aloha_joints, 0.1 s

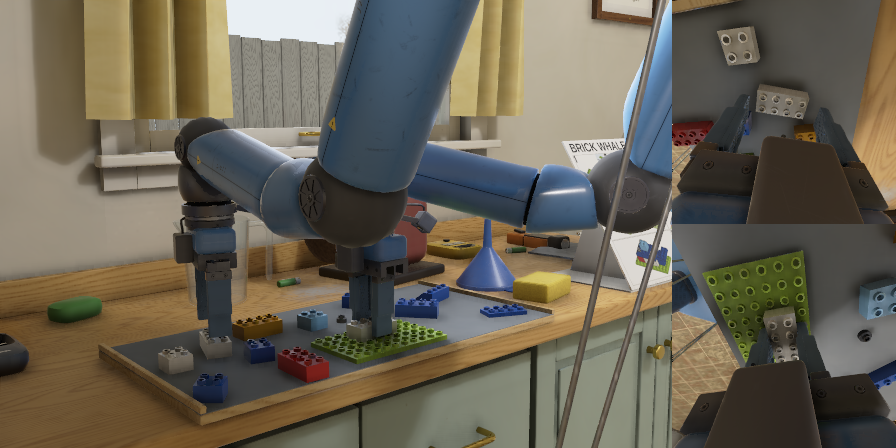R joints -31 14 90 0 -104 -60, 459 5 36, 0 -1 -100, 100 1 0, 30. L joints -3 21 83 0 -104 75, 561 189 55, 0 0 -100, 95 -32 0, 80. Torso joints 802. Base. Camera -270 624 303, 79 -60 -14, -61 -79 -2
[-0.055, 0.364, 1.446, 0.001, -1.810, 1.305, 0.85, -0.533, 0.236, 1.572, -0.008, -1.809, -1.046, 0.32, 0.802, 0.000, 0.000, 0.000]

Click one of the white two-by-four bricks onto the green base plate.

[-0.055, 0.364, 1.446, 0.001, -1.810, 1.305, 0.85, -0.532, 0.237, 1.567, -0.006, -1.806, -1.047, 0.48, 0.802, 0.000, 0.000, 0.000]
